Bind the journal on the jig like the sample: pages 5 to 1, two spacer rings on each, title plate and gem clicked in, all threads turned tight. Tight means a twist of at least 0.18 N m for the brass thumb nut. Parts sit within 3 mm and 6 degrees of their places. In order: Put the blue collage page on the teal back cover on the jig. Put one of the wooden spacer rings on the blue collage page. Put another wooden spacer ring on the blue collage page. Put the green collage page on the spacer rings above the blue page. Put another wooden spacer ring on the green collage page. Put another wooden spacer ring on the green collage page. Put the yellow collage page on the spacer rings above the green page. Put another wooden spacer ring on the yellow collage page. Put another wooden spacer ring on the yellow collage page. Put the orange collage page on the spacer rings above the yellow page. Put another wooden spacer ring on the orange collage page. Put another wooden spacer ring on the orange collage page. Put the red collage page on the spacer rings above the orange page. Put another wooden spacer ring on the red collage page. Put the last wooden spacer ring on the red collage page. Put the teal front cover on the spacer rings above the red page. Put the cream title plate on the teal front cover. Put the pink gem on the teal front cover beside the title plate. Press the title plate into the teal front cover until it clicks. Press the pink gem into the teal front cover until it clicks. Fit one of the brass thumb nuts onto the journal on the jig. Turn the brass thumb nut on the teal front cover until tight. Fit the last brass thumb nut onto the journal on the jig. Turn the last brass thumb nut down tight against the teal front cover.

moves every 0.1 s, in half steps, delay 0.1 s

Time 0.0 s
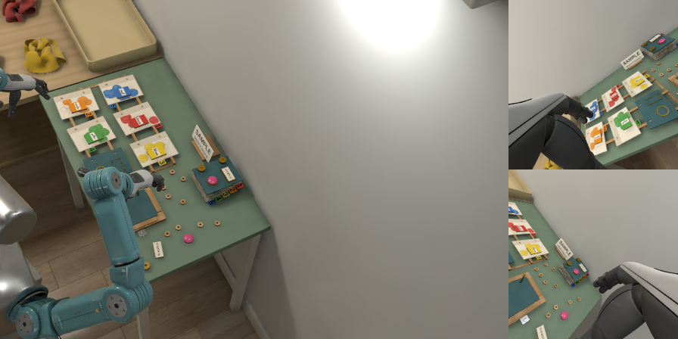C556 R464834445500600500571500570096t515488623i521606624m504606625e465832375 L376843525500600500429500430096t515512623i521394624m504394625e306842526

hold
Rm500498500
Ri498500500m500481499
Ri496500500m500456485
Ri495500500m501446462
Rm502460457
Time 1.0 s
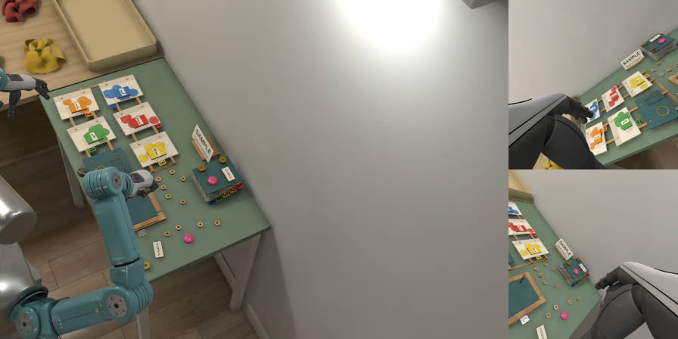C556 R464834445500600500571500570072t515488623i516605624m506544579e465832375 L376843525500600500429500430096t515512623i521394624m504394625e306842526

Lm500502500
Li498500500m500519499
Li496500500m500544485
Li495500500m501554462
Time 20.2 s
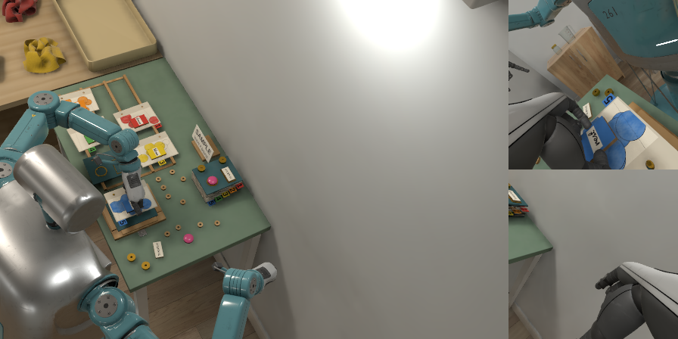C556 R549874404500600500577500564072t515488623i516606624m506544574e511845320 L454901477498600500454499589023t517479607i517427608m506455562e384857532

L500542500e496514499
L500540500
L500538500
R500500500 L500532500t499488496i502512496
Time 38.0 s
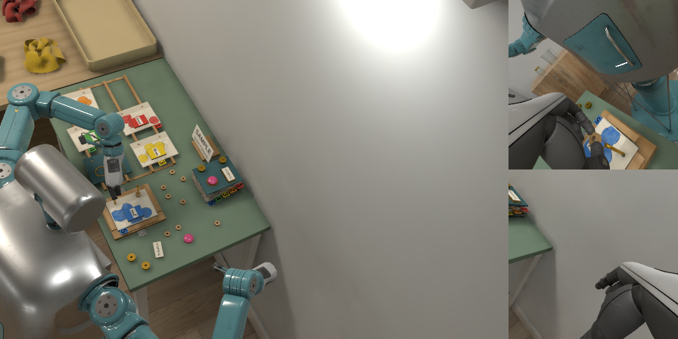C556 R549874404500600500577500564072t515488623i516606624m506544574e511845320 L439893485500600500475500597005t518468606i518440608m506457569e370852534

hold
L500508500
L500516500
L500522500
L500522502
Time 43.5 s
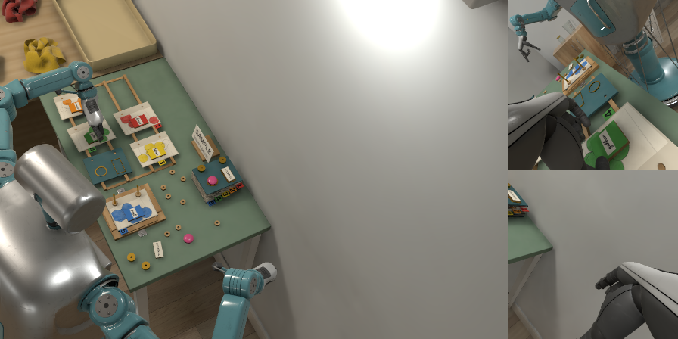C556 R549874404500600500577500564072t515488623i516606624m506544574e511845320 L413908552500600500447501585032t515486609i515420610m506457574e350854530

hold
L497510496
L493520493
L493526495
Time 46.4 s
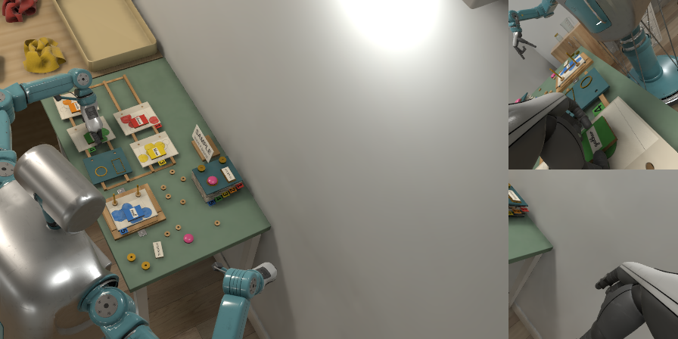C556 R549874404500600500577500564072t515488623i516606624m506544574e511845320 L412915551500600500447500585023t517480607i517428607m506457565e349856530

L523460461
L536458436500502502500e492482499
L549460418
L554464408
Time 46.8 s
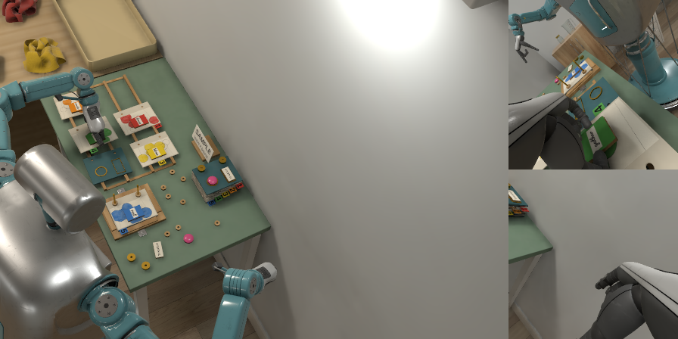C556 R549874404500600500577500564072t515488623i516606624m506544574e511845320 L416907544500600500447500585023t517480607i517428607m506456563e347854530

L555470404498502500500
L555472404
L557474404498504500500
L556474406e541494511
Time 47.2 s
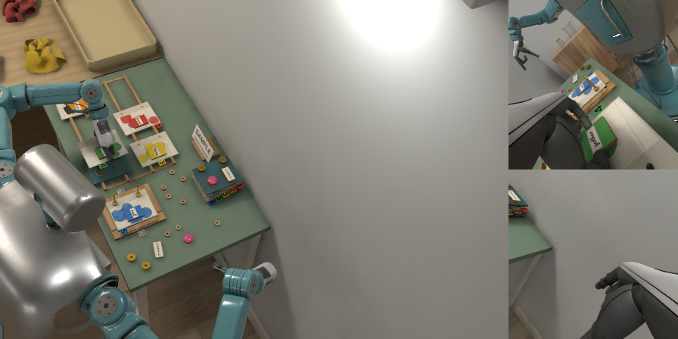C556 R549874404500600500577500564072t515488623i516606624m506544574e511845320 L427900524499600500448499586023t517480607i517428607m506456563e350853531

L557476404498502500500e549492512
L555478404e557494511
L555482404498502500500e567498509
L557484404e576496506
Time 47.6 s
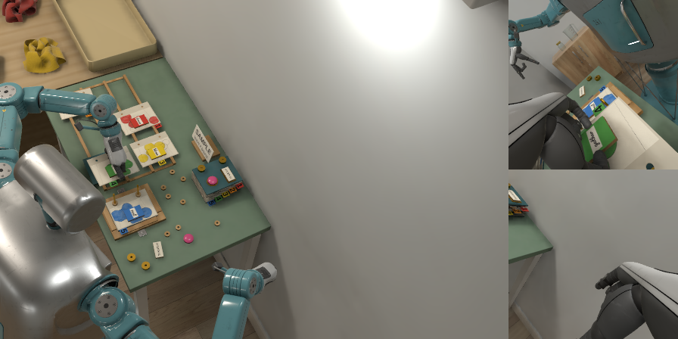C556 R549874404500600500577500564072t515488623i516606624m506544574e511845320 L439895504498600500450499586023t517480607i517428607m506456563e360852533

L555486404498502500500
L552494412498502500500
L544502423500502500500
L528514451500502500500
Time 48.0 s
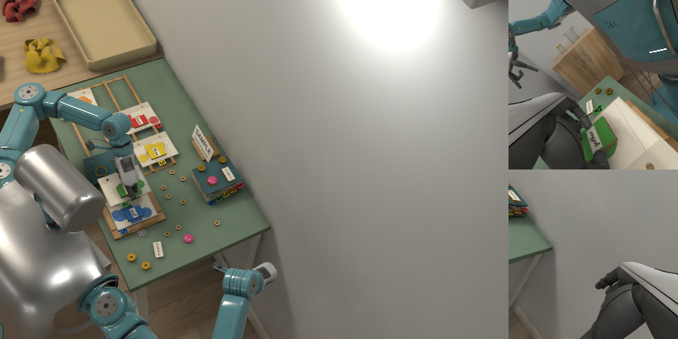C556 R549874404500600500577500564072t515488623i516606624m506544574e511845320 L450893484498600499451500587023t517480607i517428607m506456563e377851534

L513520477
L503516494
hold
hold
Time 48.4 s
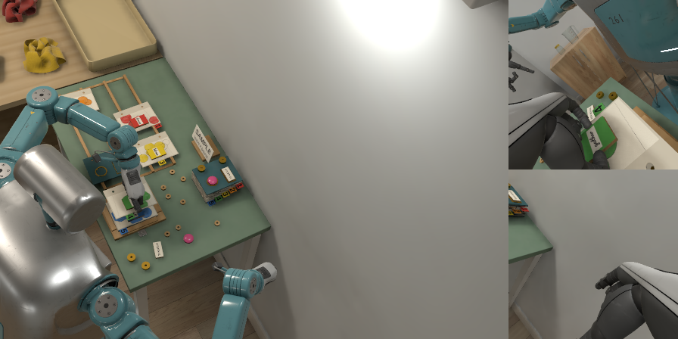C556 R549874404500600500577500564072t515488623i516606624m506544574e511845320 L454896477498600499452500588023t517480607i517428607m506456563e384853533

hold
hold
L502504500
L502508502
L500510502498500500500
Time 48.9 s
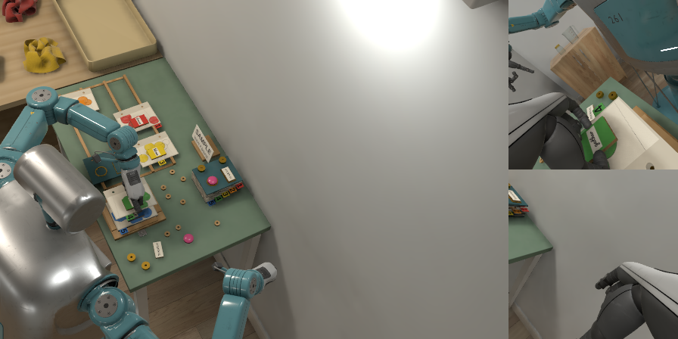C556 R549874404500600500577500564072t515488623i516606624m506544574e511845320 L454896477498600499452500588023t517480607i517428607m506456563e383853533

L500510500
L500510500
L500510500
hold
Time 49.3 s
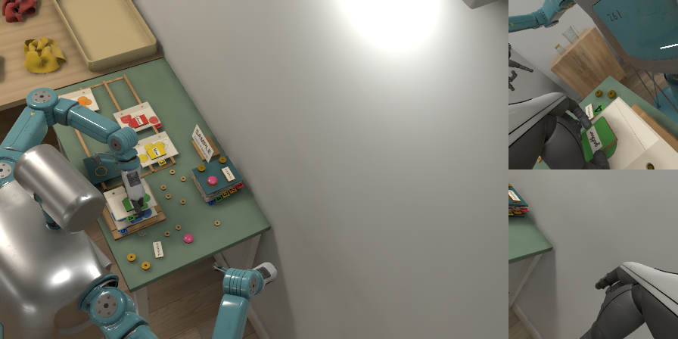C556 R549874404500600500577500564072t515488623i516606624m506544574e511845320 L454899477498600498452501588023t517480607i517428607m506456563e383855533

L500502500
hold
hold
L500520500e500502500
L500540500
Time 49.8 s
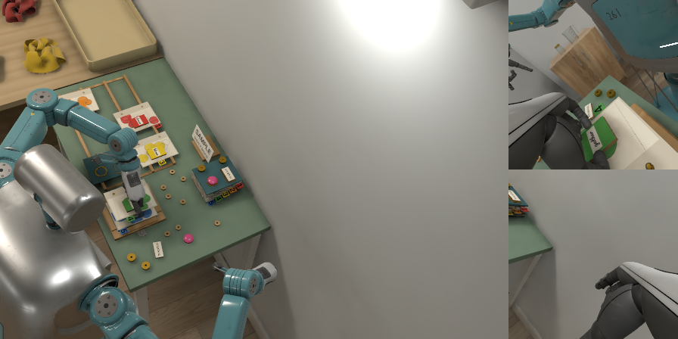C556 R549874404500600500577500564072t515488623i516606624m506544574e511845320 L454899477498600498452501588023t517480607i517428607m506456563e383855533

L500548500
L500546500
L500538500
L500526500t501491498i501509497m500499500
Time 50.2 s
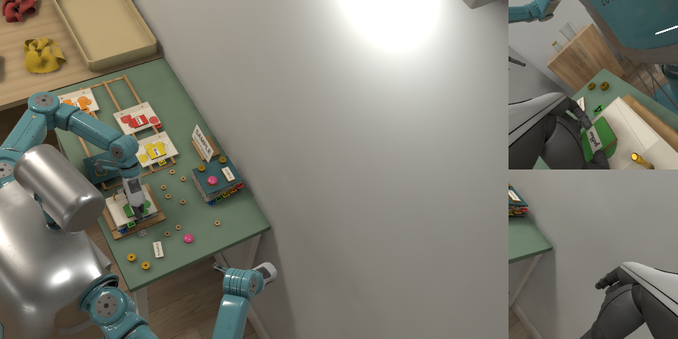C556 R549874404500600500577500564072t515488623i516606624m506544574e511845320 L454909477498600498452501588023t517480607i517428607m506456563e383859532

L500514500t500497499i500503499m500499500
Lt500501500i500499500m500501500
Lt500502500m500501500
Lt499502500i500498500
Lt499503500i500498500
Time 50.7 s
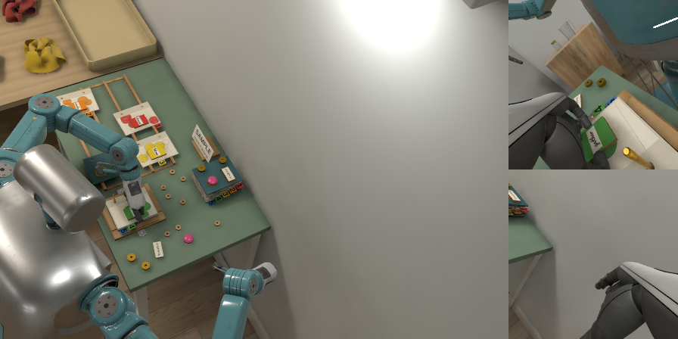C556 R549874404500600500577500564072t515488623i516606624m506544574e511845320 L454912477498600498452501588025t517481607i517426608m506456563e383861532

Lt499504500i500496500
Li500497500
hold
hold
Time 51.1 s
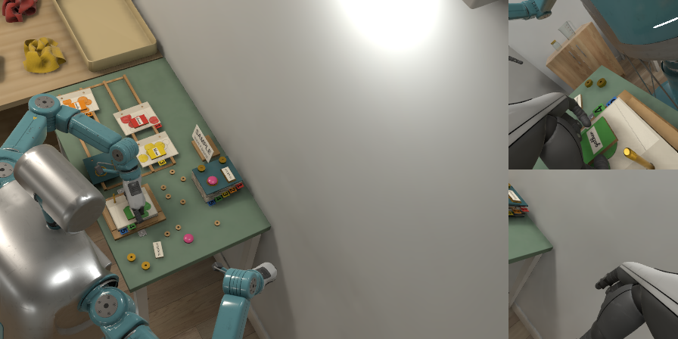C556 R549874404500600500577500564072t515488623i516606624m506544574e511845320 L454912477498600498452500588031t515485607i517422608m506456563e383861532

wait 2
L502482500500498500500t501495499i500506500m500501511
L506466499500492500500t502489499i501511500
L525466495500474498500t500498500i499502500
L547478492500456498500t500495499i500504498m500499500e522478499
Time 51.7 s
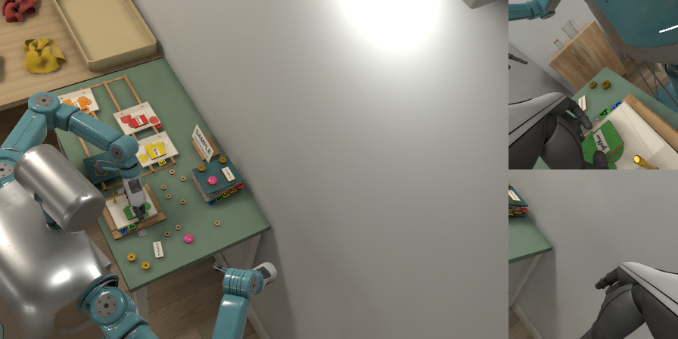C556 R549874404500600500577500564072t515488623i516606624m506544574e511845320 L456907477498600498448500585020t517478606i517430608m506457573e383859532

L566490488502442500500t500499500i500503500m500499501
L574500487502432500500
L576506488500428498500t501497500
L576510488500426498500t500499500i500502500
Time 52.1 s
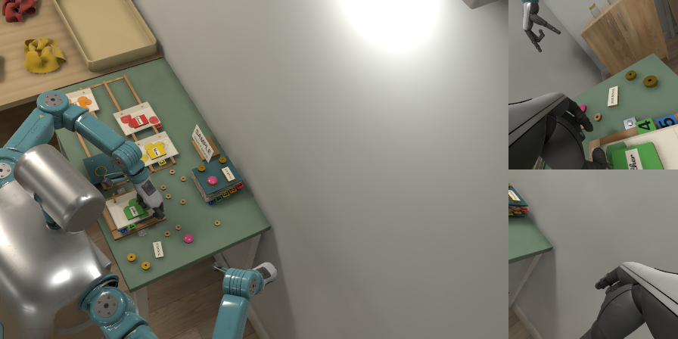C556 R549874404500600500577500564072t515488623i516606624m506544574e511845320 L469906475498600499417499556017t517476606i517432608m506456574e390855531

L578514488502426498500t501494499i501506498m500500498
L576518488502428498500t500501500i500501500m500501500
L564524490502440498500t501496499i501503499m500500499
L547528492502454498500t500500501i499497501m500500501
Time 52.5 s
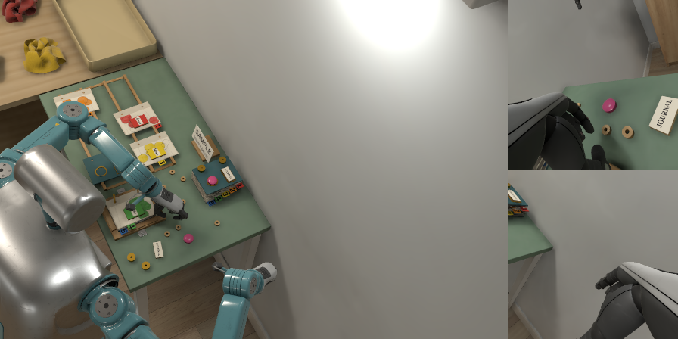C556 R549874404500600500577500564072t515488623i516606624m506544574e511845320 L485909472499600499400499508013t517473606i518435607m506457573e405859525

L527520495502474498500
hold
L500502500500498500500t500501500i500499500
hold
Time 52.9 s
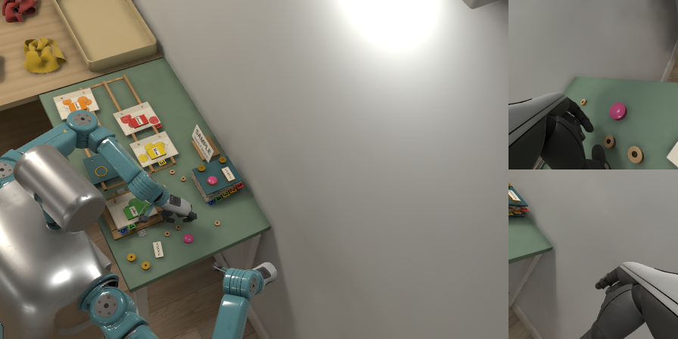C556 R549874404500600500577500564072t515488623i516606624m506544574e511845320 L490912471500600500400500492013t517473607i517433608m506457574e412863520

hold
L501512494
L501522490
L501526490
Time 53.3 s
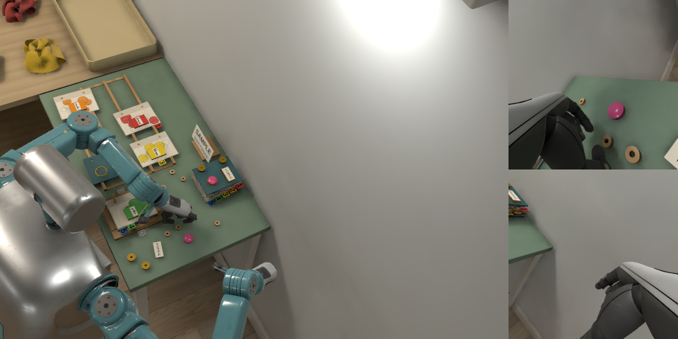C556 R549874404500600500577500564072t515488623i516606624m506544574e511845320 L490914471500600500400500491013t517473607i517433608m506457574e412863520

L501526494
L498524498
L500520500
Le502498500
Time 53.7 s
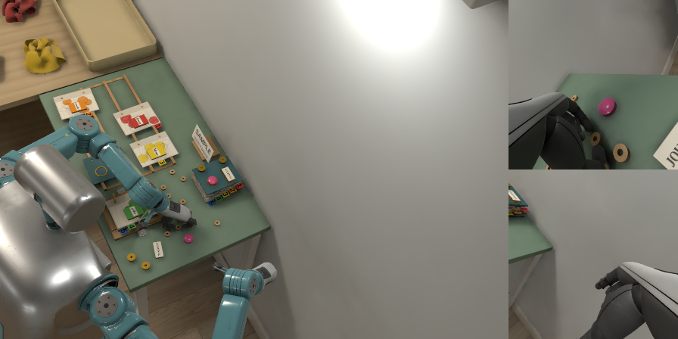C556 R549874404500600500577500564072t515488623i516606624m506544574e511845320 L490919470500600500400500491013t517473607i517433608m506457574e412867519

L500504498
hold
Lt501497500i500502501
Lt500495500i500504501
hold
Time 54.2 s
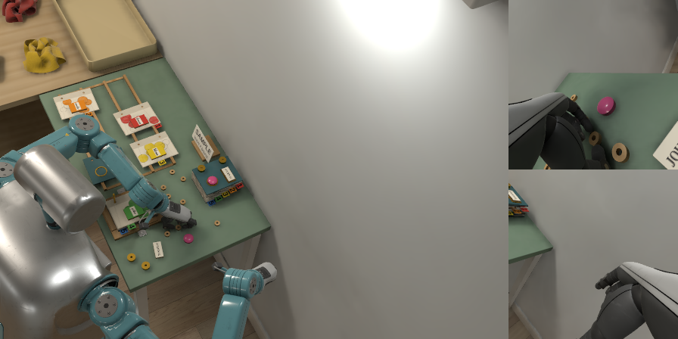C556 R549874404500600500577500564072t515488623i516606624m506544574e511845320 L490919470500600500400500491013t517473606i517434607m506457574e413866519

L498504500t500497500i500504500
Li500505500
Lt500498500
Lt500502500i500500501
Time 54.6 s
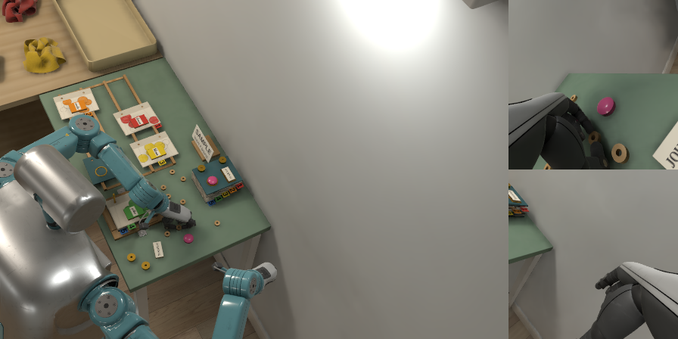C556 R549874404500600500577500564072t515488623i516606624m506544574e511845320 L490919469500600500400500491006t517468606i518438607m506457574e413866519

Lt500501499i500500499m500500498
Lt500499499i500501499m500500497
L498502500i500502500m500500497
L498498500t501499500m500500497
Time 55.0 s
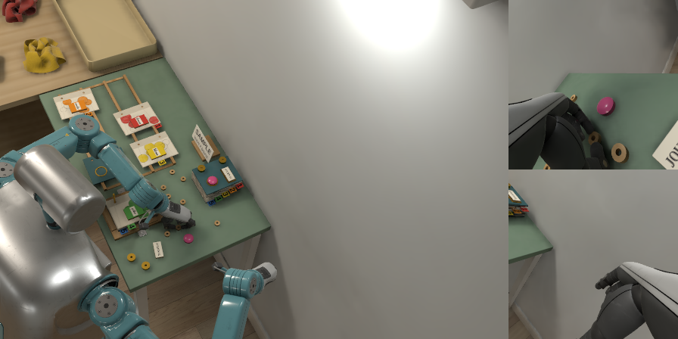C556 R549874404500600500577500564072t515488623i516606624m506544574e511845320 L490919469500600500400500491006t517469606i518439607m506456572e413866519

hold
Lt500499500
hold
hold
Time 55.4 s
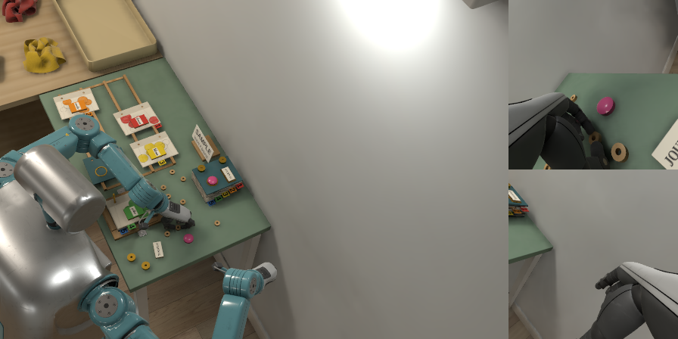C556 R549874404500600500577500564072t515488623i516606624m506544574e511845320 L490919469500600500400500491005t518468606i518439608m507456569e413866519

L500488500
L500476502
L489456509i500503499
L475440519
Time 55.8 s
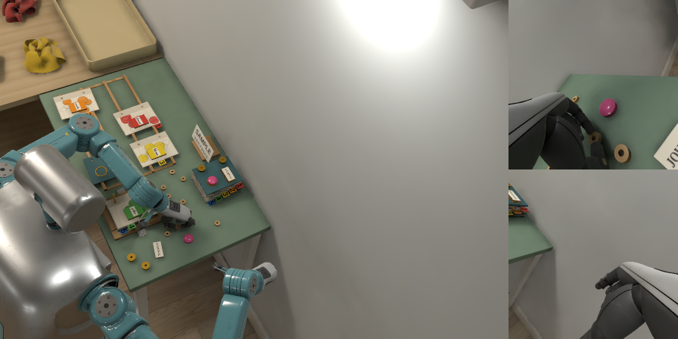C556 R549874404500600500577500564072t515488623i516606624m506544574e511845320 L490917470500600500400500491005t517468606i518439608m507456569e413865519

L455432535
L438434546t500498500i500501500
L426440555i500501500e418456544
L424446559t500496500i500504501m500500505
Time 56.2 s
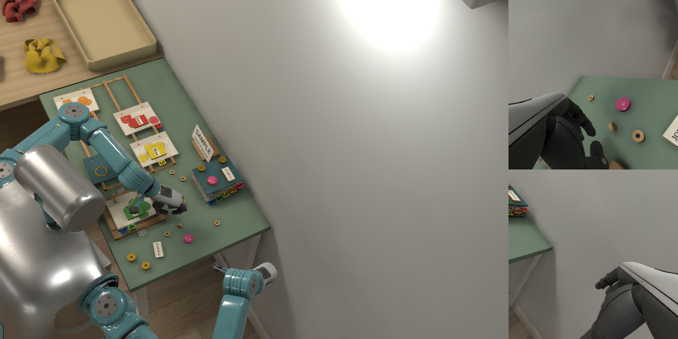C556 R549874404500600501577500564072t515488623i516606624m506544574e511845320 L481904476500600500400500491003t517467606i518442607m507457569e404858526

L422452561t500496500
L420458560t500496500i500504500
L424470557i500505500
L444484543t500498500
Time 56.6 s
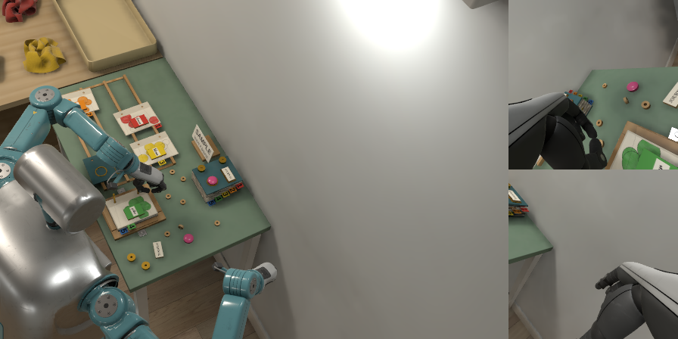C556 R549874404500600501577500564072t515488623i516606624m506544574e511845320 L465893489501600500400501491000t517463606i519445608m507457574e383851533

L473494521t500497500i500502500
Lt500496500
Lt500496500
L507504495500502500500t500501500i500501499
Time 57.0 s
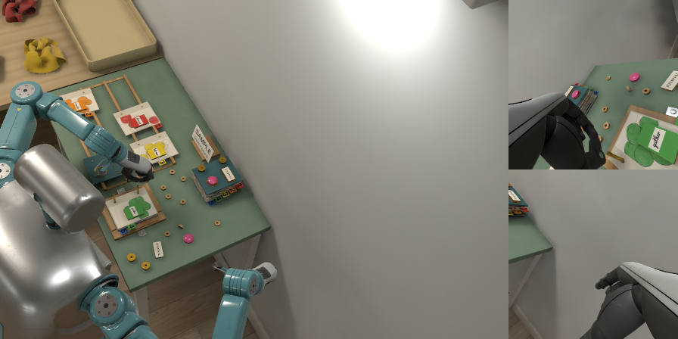C556 R549874404500600500577500564072t515488623i516606624m506544574e511845320 L457891494500600500400500492000t517460607i519448609m507457574e373850534

L527512477500508500500i500500499
L549522460500514500500t501503499i500497499
L565532446500520500500i499496500
L572538439500522500500t500501500
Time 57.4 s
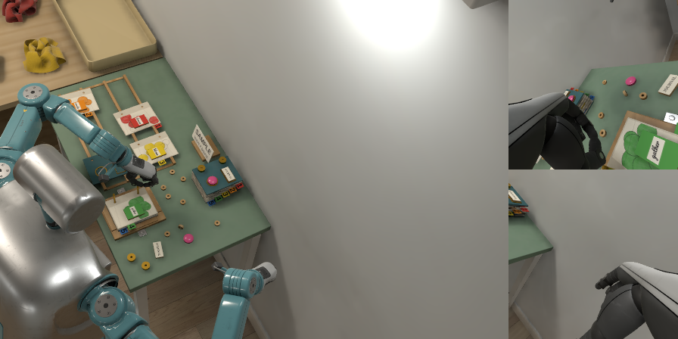C556 R549874404500600500577500564072t515488623i516606624m506544574e511845320 L463893490500600500400500497000t518461607i519447608m507457574e380852533

L577540435500522500500i500498500e592522473
L577540435500522500500e589520469
L575542437500522498500e581522464
L570546442500522498500
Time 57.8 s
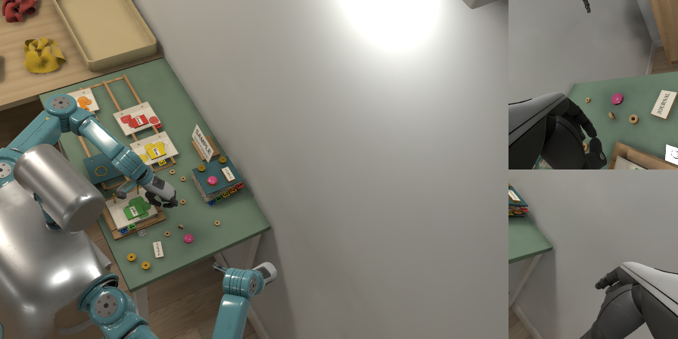C556 R549874404500600500577500564072t515488623i516606624m506544574e511845320 L478901477499600500401499513000t518463607i519444608m507456574e399856528

L556546455500518498500
L538540469500512498500
L518522484
hold
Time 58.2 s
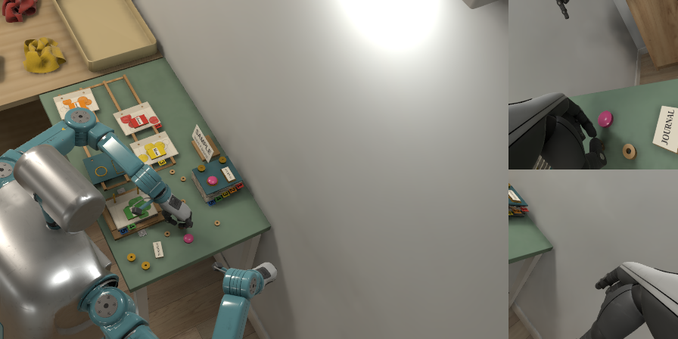C556 R549874404500600500577500564072t515488623i516606624m506544574e511845320 L490911467500600500403500526000t518463607i519443608m507456574e411862521

L500500500
hold
hold
L500508502
L500520502
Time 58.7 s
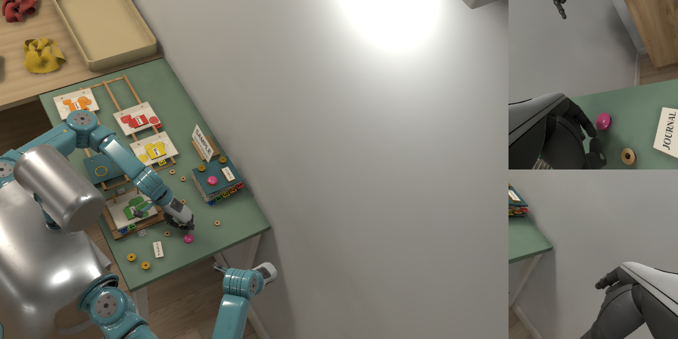C556 R549874404500600500577500564072t515488623i516606624m506544574e511845320 L491911466500600500403500526000t518463607i519443608m507456574e412862520

L500526502
L502524502
L501516506
L503508508
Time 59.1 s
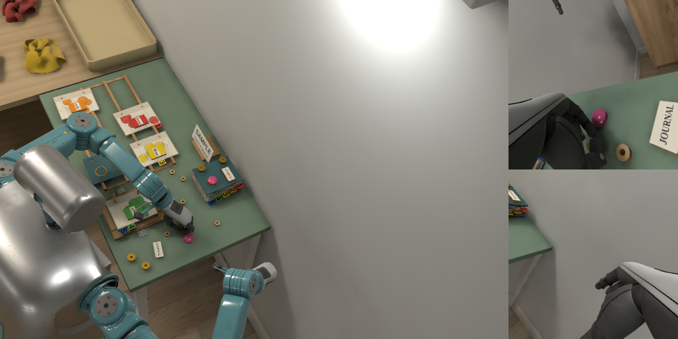C556 R549874404500600500577500564072t515488623i516606624m506544574e511845320 L491916466500600500403500526000t518463607i519443608m507456574e412865520

L502502512
L502500512
L504498513
L505498511
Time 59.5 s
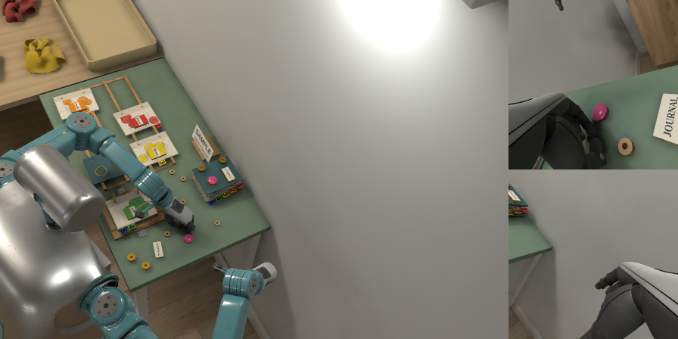C556 R549874404500600500577500564072t515488623i516606624m506544574e511845320 L491917469500600500403500526000t518463607i519443608m507456574e411865520

L501488506
L500474500
L499466496
L499466496
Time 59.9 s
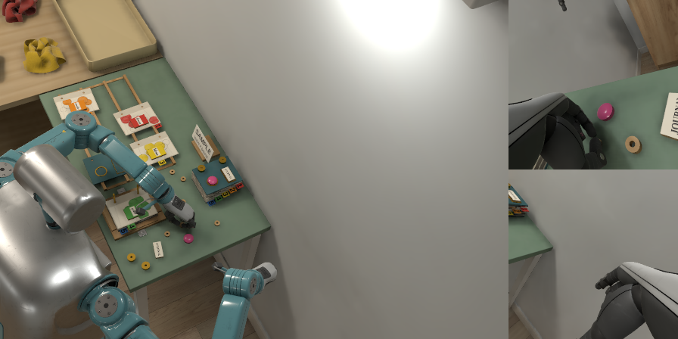C556 R549874404500600500577500564072t515488623i516606624m506544574e511845320 L492914470500600500403500526000t518463607i519443608m507456574e410864521

L499476496
L500490498
hold
hold
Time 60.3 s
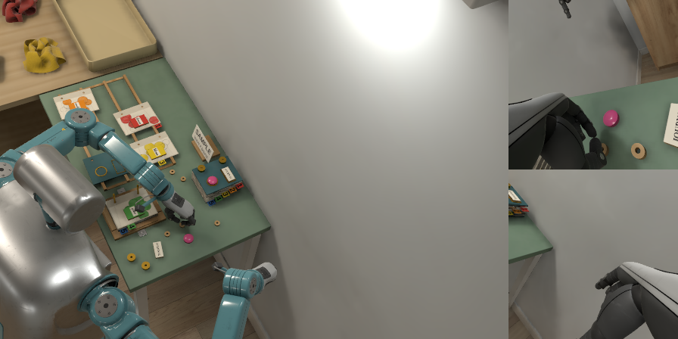C556 R549874404500600500577500564072t515488623i516606624m506544574e511845320 L492909469500600500403500526000t518463607i519443608m507456574e411861521

hold
L503504510500480500500t500504500i499496500e502498500
L504508519500458500500t500509500i499491500e504502497
L505512521500452500500t500510500i499490500
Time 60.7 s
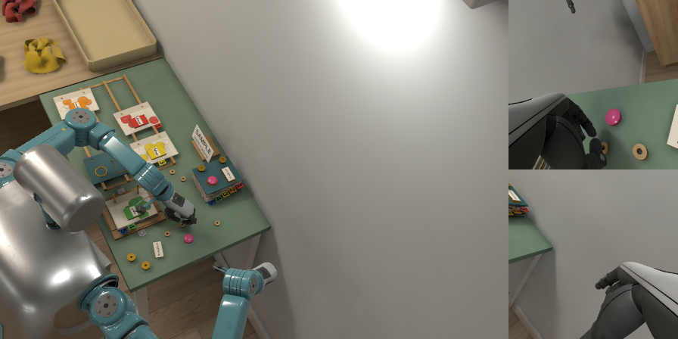C556 R549874404500600500577500564072t515488623i516606624m506544574e511845320 L492910471500600500401500517001t518465606i518441608m507456574e411861521

L504514519500458500500i499494500
L502510512500474500500
L501502504500490500500
L500500500
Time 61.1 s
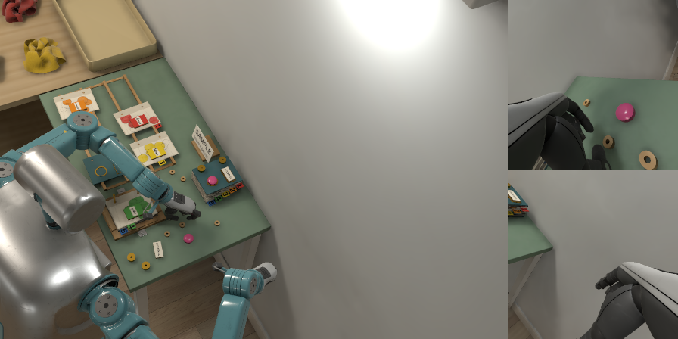C556 R549874404500600500577500564072t515488623i516606624m506544574e511845320 L493912474500600500400500492013t518473606i517433608m507456574e412864520

hold
hold
L501512496
L501522490
L501528490
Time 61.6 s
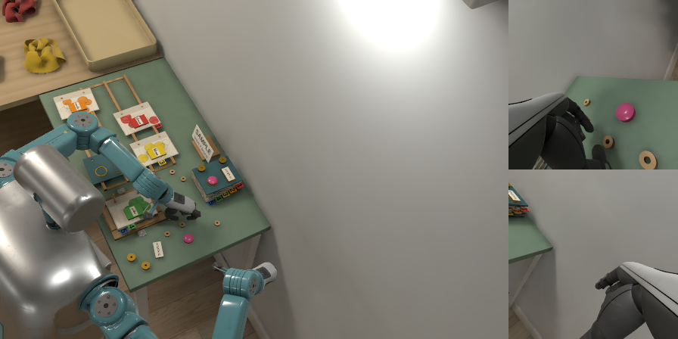C556 R549874404500600500577500564072t515488623i516606624m506544574e511845320 L493913474500600500400500492013t518473606i517433608m507456574e412864519

L501526494
L500522500
L500518500
L500512500
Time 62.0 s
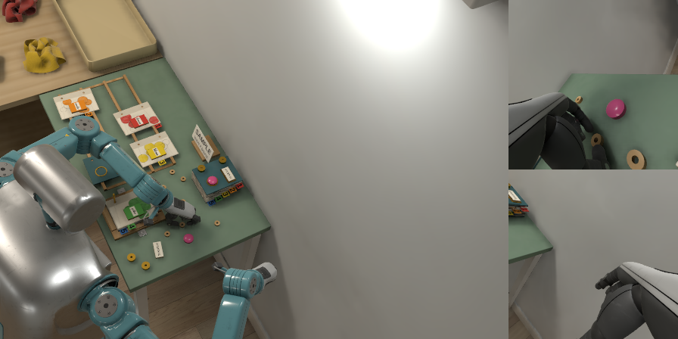C556 R549874404500600500577500564072t515488623i516606624m506544574e511845320 L493918472500600500400500492013t518473606i517433608m507456574e413867518

hold
hold
Lt500497500i500502501
Lt500495500i500504501
hold
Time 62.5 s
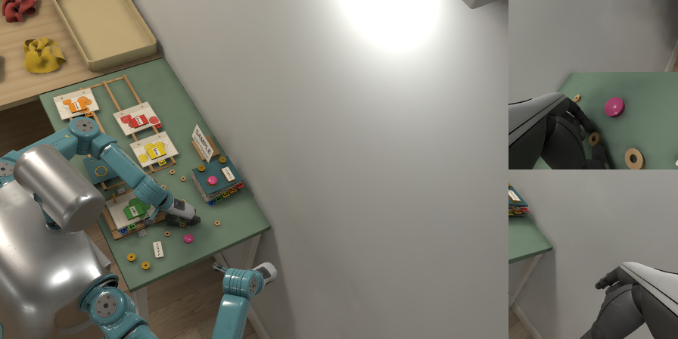C556 R549874404500600500577500564072t515488623i516606624m506544574e511845320 L493919472500600500400500492011t518472606i517435607m507457574e413868518

Lt500497500i500505500
Lt500498500i501505500
Lt500503500i500501500
Lt500501499m500500498
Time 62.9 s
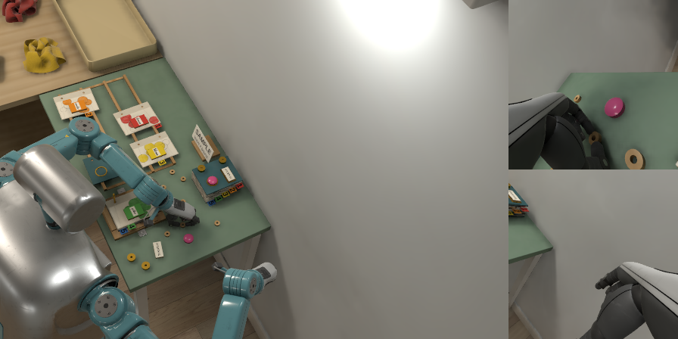C556 R549874404500600500577500564072t515488623i516606624m506544574e511845320 L493919472500600500400500492006t518469607i518439608m507457574e413868518

L498502500m500500497
L498500500t500498499i500501500m500500497
Lm500500497
hold
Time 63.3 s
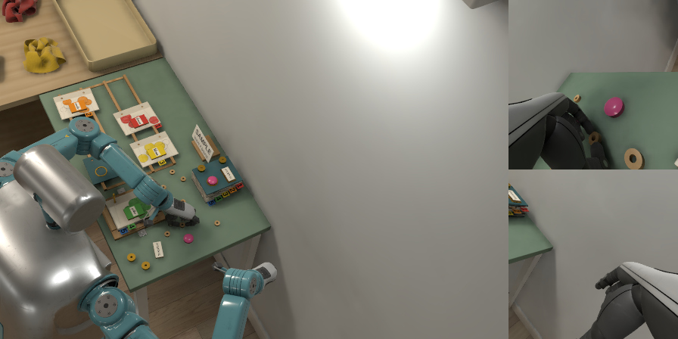C556 R549874404500600500577500564072t515488623i516606624m506544574e511845320 L493919472500600500400500492007t517469606i518438607m507456571e413868518

Lt500499500i500502500
hold
hold
L500500500i500501500
